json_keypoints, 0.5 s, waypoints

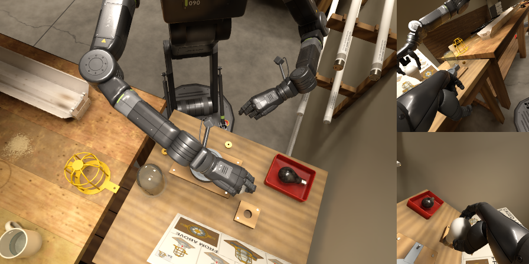R 630 3 161, 18 28 -94, 51 79 34, 52, tips 15 12 124, 24 78 125, 6 79 125, -10 42 56, -22 41 51. L 347 122 58, -6 -35 -94, -36 88 -31, 27, tips 15 -18 124, 16 -76 125, 6 -44 74, -10 -40 66, -22 -39 60. Base. Camera 789 -173 947, -39 10 -91, 16 99 4
{"right": {"points": [608.1, -31.0, 274.3, 611.8, -25.3, 149.3, 648.6, 31.2, 173.4], "thumb": [15.1, 11.9, 124.4], "index": [24.0, 78.4, 125.3], "middle": [6.1, 78.6, 125.3], "ring": [-10.0, 41.9, 56.1], "little": [-21.8, 41.2, 51.4]}, "left": {"points": [353.4, 164.2, 170.7, 338.3, 143.0, 51.2, 355.3, 101.5, 65.7], "thumb": [15.2, -17.5, 124.2], "index": [15.5, -75.8, 125.5], "middle": [6.3, -43.6, 74.1], "ring": [-9.9, -40.0, 66.1], "little": [-21.5, -38.8, 59.7]}, "base": [0.0, 0.0, 0.000]}

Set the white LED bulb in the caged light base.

{"right": {"points": [543.4, -91.3, 271.9, 540.4, -77.8, 149.4, 529.0, -25.7, 168.5], "thumb": [16.0, 30.2, 122.6], "index": [22.9, 69.2, 123.7], "middle": [6.1, 69.6, 123.4], "ring": [-10.3, 41.8, 56.4], "little": [-21.4, 41.3, 51.5]}, "left": {"points": [353.2, 163.6, 170.9, 338.1, 142.8, 51.3, 355.2, 100.9, 65.9], "index": [15.9, -75.7, 125.4], "middle": [6.3, -44.0, 74.2], "ring": [-10.0, -40.1, 66.2], "little": [-21.0, -38.8, 59.1]}}
